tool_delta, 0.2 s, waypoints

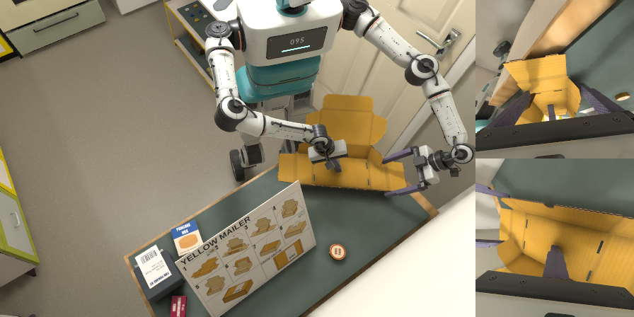R 355 1133 582, 46 89 -1, -89 46 3, 0. L 522 1111 530, -64 77 6, -10 -1 -99, 128. Base. Camera 1961, -2 87 49, 100 3 0

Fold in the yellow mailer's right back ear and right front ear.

R502506511499500500500 L502483503501499499474 B500500500
